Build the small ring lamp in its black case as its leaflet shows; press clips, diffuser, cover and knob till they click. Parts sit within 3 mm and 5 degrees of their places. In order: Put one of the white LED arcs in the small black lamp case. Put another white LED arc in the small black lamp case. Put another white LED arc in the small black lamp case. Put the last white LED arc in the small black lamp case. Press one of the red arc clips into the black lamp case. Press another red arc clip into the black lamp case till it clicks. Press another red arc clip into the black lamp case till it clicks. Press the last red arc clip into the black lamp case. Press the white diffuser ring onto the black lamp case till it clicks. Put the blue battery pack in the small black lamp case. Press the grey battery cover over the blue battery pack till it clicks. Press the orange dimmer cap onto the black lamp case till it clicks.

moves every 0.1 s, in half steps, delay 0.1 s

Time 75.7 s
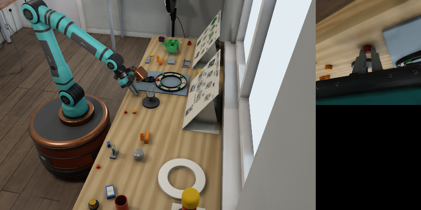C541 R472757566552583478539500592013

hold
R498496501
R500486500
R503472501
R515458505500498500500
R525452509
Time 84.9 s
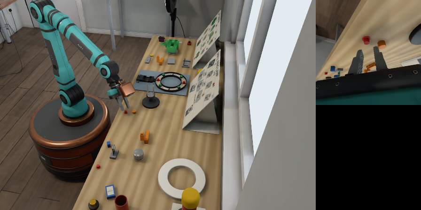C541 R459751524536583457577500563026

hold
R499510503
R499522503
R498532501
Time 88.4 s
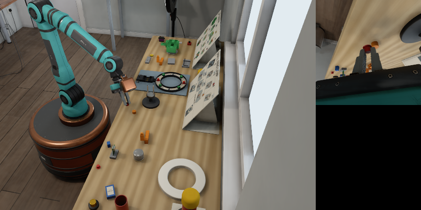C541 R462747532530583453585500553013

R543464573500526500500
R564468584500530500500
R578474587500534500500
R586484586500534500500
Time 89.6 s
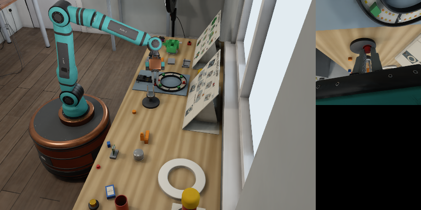C541 R502742570500583444600500501013

R599534520502530499500
R576538506500526500500
R549536499500518500500
R523524499500510500500
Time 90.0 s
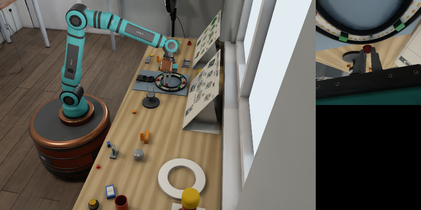C541 R519748574490583445599501483013

R508510499499504498500
hold
R498498501
hold
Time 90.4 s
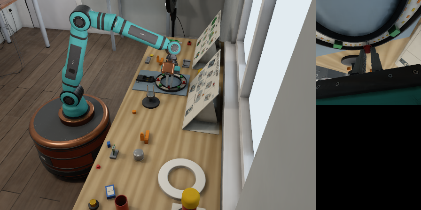C541 R520750573489583445598500481013

hold
R498500501
R499504503
R499506503
R499508503
R498510501
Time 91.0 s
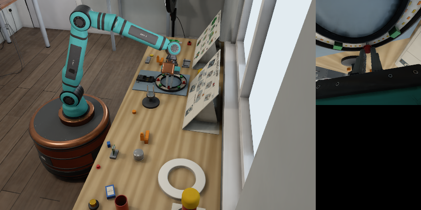C541 R520751574489583445598500481013

R498512501
R498516501
R498516501
hold
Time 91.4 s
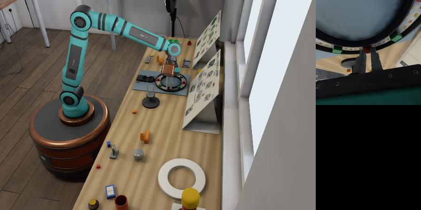C541 R520754573490583445598500481013

hold
R498502501
R498498501
R498496501
hold
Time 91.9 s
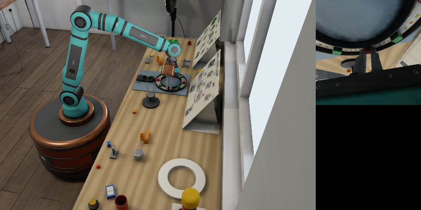C541 R520754573489583445598500481013

hold
R498496501500500500515
R498496501500500500513
hold
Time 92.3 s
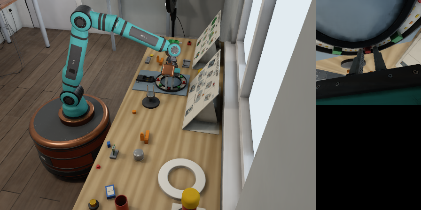C541 R520753573489583445598500481026

hold
R498486501
R498468501
R498444484500496500500
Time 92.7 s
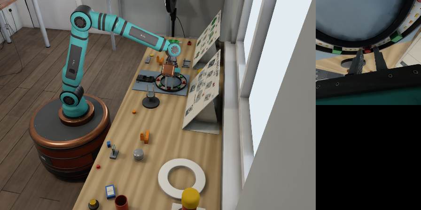C541 R520753573489583445598500481026

R499424455500492500500
R496420422500486500500
R488426395500484500500
R474440381497482499500
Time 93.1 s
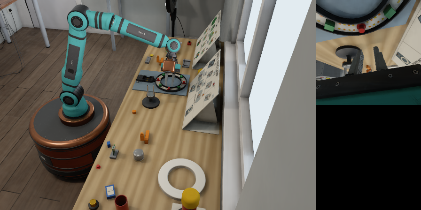C541 R520740563493583445599500487026

R459458376497482499500
R445470375497482499500
R437480377497482499500
R433486376497482499500
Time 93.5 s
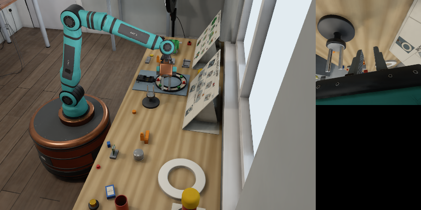C541 R512734541499583444600500498026

R430490380497482499500
R428494380498482501500
R426496381498482501500
R426498381497482499500
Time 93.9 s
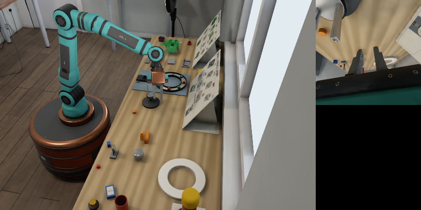C541 R502733523504582444600500507026

R425498379497482499500
R426496381497484499500
R426496381497484499500
R426496381497482499500
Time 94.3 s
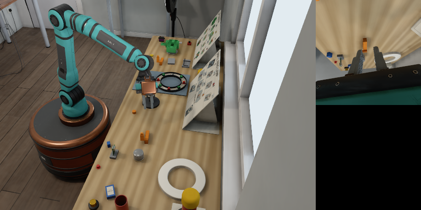C541 R491733503510582444598500517026

R426498381497482499500
R425498379498482501500
R426498381498482501500
R426498381497482499500
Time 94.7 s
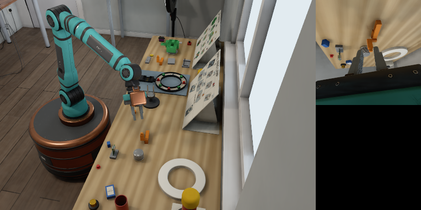C541 R479733482516582445596500528026

R426496381497484499500
R424496382497484499500
R424496382497484499500
R423502384497482499500
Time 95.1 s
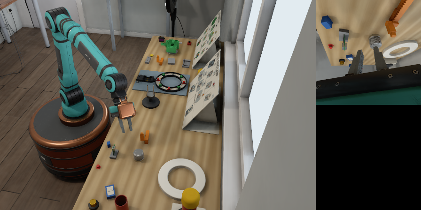C541 R465734460522582447592500539026

R419508386497482499500
R414520394498482501500
R410534405498484501500
R408552421498484501500
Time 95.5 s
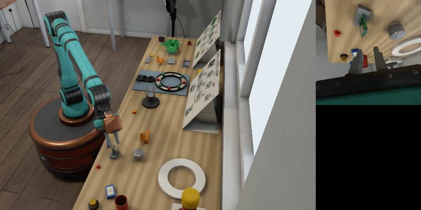C541 R453736443527581449588500547026

R410564437499484498500
R421568454499486498500
R443560471499490498500
R465544484498494501500
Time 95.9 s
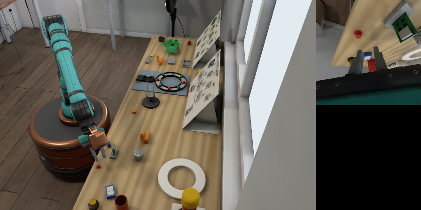C541 R438748432533581451583499555026

hold
R493508499
hold
hold
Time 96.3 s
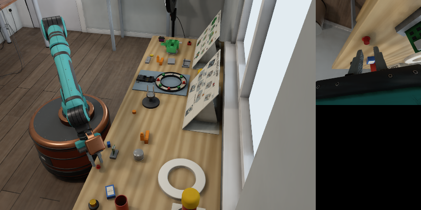C541 R437751431533581451583500556026

hold
R498510501
R498522501
R498530501
R496528501
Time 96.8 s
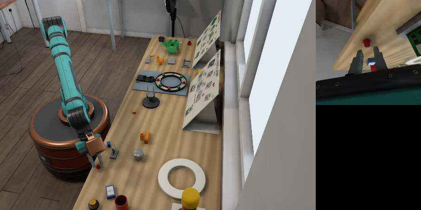C541 R437754431533581451583500556026

R497518503
hold
hold
R498498501
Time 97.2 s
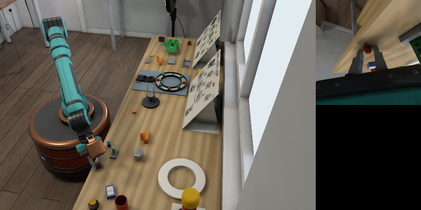C541 R436757431533581451583500556026

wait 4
R498496501
hold
hold
R498496501500498500474
hold
hold
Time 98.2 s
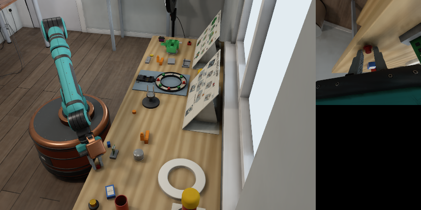C541 R436757431533581451582500557013

hold
R499490503
R499478503
R501462508499494498500
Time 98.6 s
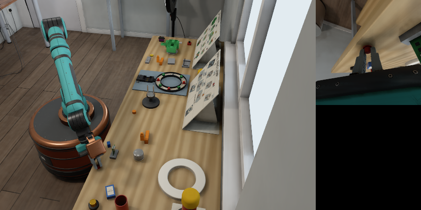C541 R437757431533581452582500557013

R507448517499488498500
R509446522499484498500
R510454526500486500500
R508468520500490500500
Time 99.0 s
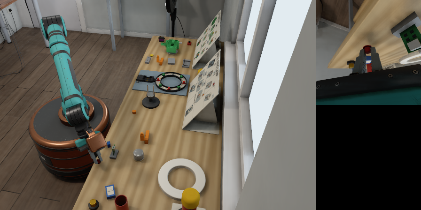C541 R438748434537581454578500563013

hold
hold
hold
hold
R503480514500494500500
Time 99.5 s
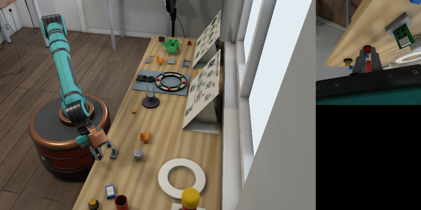C541 R439747435538581455576500565013

R510462526500486500500
R521434547500476500500
R533416565502470499500
R542408582502464499500
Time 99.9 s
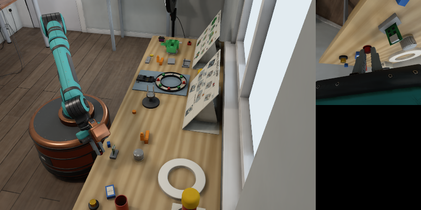C541 R442738441542581459569500573013

R548410597502460499500
R552424608500458500500
R558436617501458497500
R561450624501458497500
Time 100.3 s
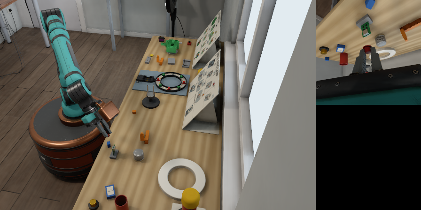C541 R451725458550581470550501586013

R562462628502458499500
R563474630502456499500
R564482632502456499500
R564488632502456499500
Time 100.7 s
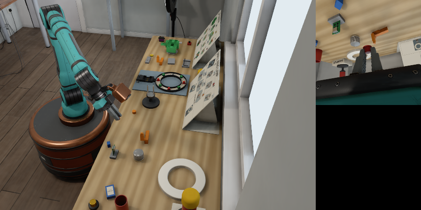C541 R461720480556581483528501596013

R565492633502458499500
R565496633502458499500
R565498633502458499500
R562498632502458499500
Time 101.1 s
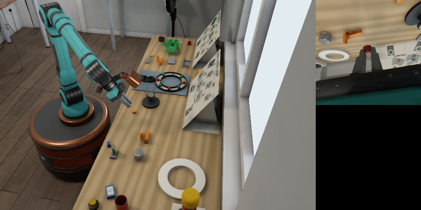C541 R471719499558581495507501600013

R562498632502458499500
R562498632502458499500
R563498634502458499500
R563498634502458499500
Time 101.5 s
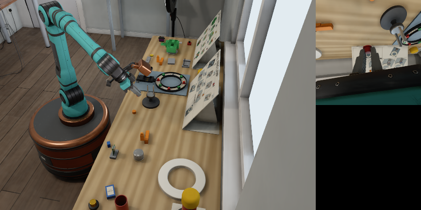C541 R482719521558581510483501598013

R564498632502458499500
R562498632502458499500
R562498632502458499500
R562498632502458499500
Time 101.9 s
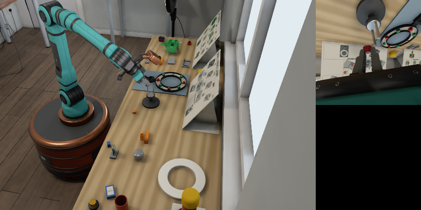C541 R492719543554581523460501592013

R561498631502458499500
R561498631502458499500
R561500631502458499500
R561500631502458499500
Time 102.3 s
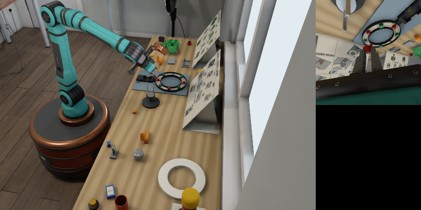C541 R504719567545581537437501577013

R561504631502458499500
R561512629502458499500
R560524627503458501500
R558542621503460501500
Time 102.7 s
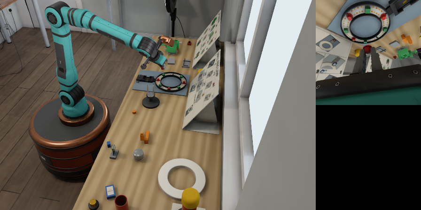C541 R513720586537581545422501562013

R553560615503460501500
R547578606502460499500
R543590597502460499500
R538596588502460499500
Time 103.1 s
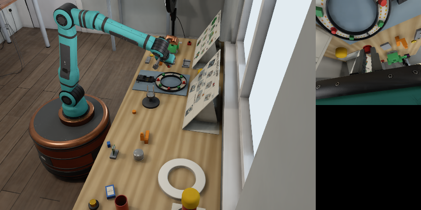C541 R523733606523581554408500539013

R533594577502462499500
R525582557500470500500
R515562537500478500500
R506536519
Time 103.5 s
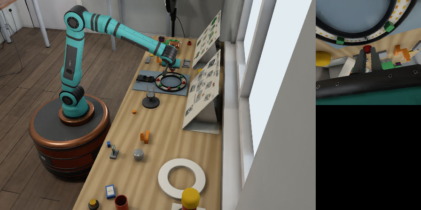C541 R528746616513581557403500523013

hold
R499504503500498500500
hold
R498498501
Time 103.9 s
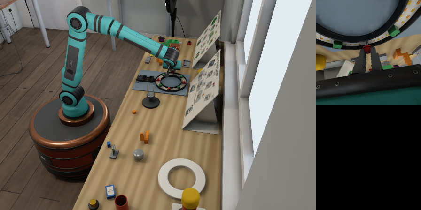C541 R528750618511581558402500519013

hold
R498498501
R498504501
R499508503
R499510503
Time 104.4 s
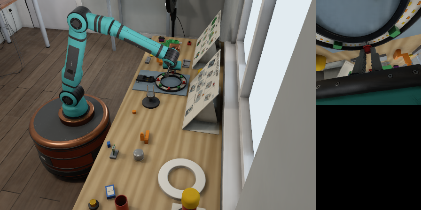C541 R528750618511581558402500519013

R499510503
R498512501
R498514501
R498516501
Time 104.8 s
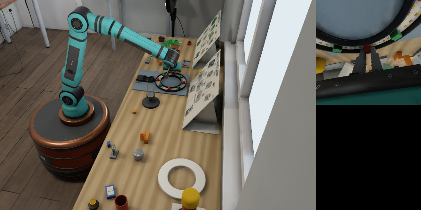C541 R528753618511581558402500519013

R498514501
hold
R498504501
R498498501
R498496501
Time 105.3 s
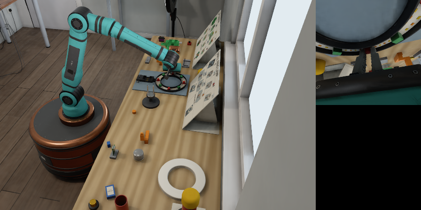C541 R528754618511580558402500519013

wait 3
R498494501
hold
hold
R498494501500500500514
R498494501500500500513
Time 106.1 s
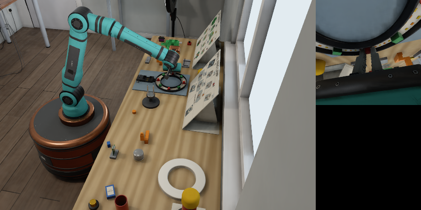C541 R528754618511581558402500519013

hold
hold
R498488501
R498468501500502500500
R498444486500508500500
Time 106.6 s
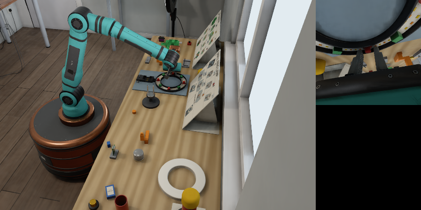C541 R528753618511581558402499519026

R501422461500520500500
R504414429499530498500
R506420403499536498500
R507438383500538500500
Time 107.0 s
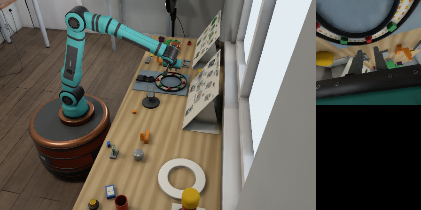C541 R529742612516581557404499528026

R508456371502538499500
R508468365502538499500
R509480363499538498500
R508486361499540498500
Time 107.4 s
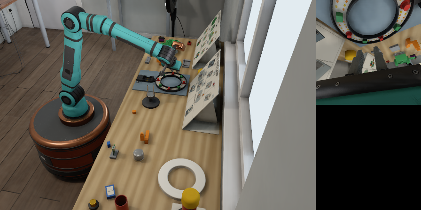C541 R531734591528580553412499548026

R508490361497540499500
R508494359499540498500
R510496358499540498500
R509498356499540498500
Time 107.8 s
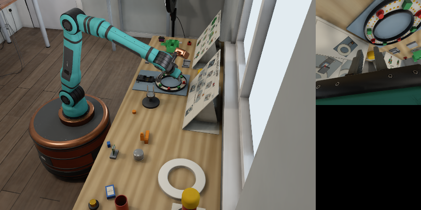C541 R532732568540580545425499567026

R509498356498540501500
R508498359498540501500
R508498359497540499500
R507500357499540498500
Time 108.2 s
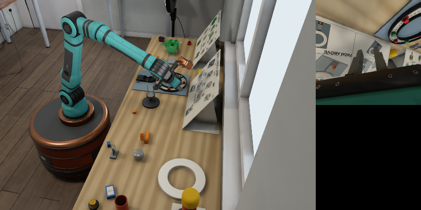C541 R535732541550580534445499584026

R507498357499540498500
R509498356499540498500
R509498356497540499500
R509498356497540499500
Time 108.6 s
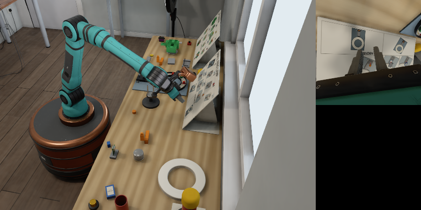C541 R536732519556580523463499593026

R507498357497540499500
R509496356497540499500
R509498356497540499500
R509498356499540498500
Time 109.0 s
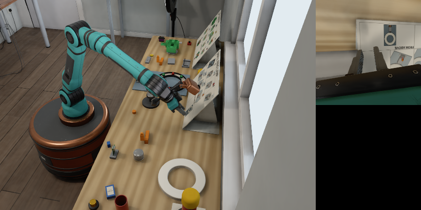C541 R538732492560580508488499599026

R507500357499540498500
R507502357497540499500
R507506357497540499500
R508518359497540499500
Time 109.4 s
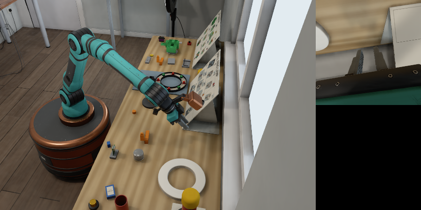C541 R539732471561579496508499600026

R507534363497540499500
R506552375497540499500
R504568388497538499500
R503572412497534499500
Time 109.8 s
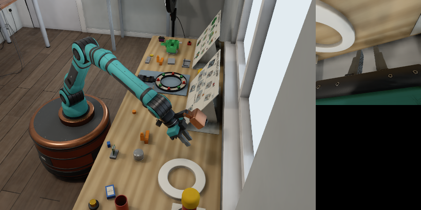C541 R541737447558579482531499595026

R504566440497526499500
R502546469497516499500
hold
R499508498
